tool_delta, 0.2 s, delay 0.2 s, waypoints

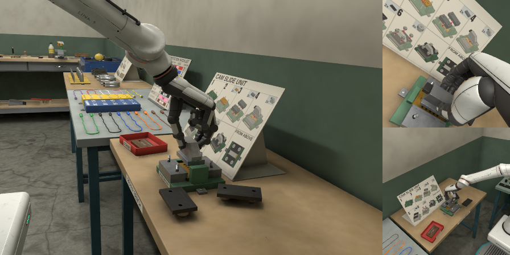R 9 278 874, 1 100 0, 93 -1 37, 23, tips 21 45 176, 33 89 178, 8 89 177, -14 61 79, -31 60 73. Base. Camera 389, 1 26 97, 100 -4 0

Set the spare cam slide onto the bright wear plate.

R501500503500500501485t504543482i497475490m500479490r500500500l501499501 B500500500
